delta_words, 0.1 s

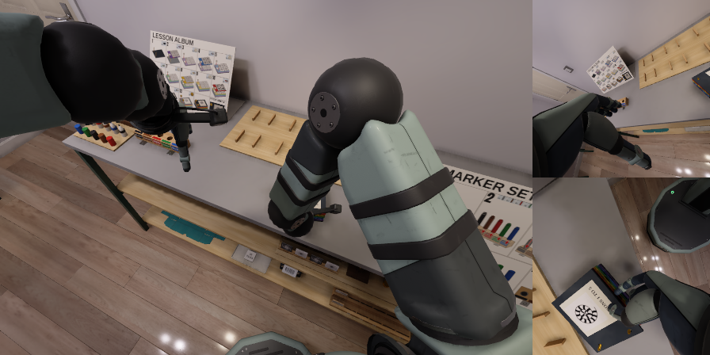R 105 582 361, 17 37 91, 1 92 -38, 5, tips 14 31 102, 18 62 106, 4 34 54, -10 61 102. L -148 305 323, 0 100 0, 21 0 -98, 81, tips 13 10 103, 18 -89 104, 3 -89 105, -11 -90 102. Base. Camera 1457, 0 77 63, 100 0 0

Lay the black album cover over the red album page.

R up 5 near 5 open 2t499497501i500499500m500501500r500501500 L right 0 B500500500
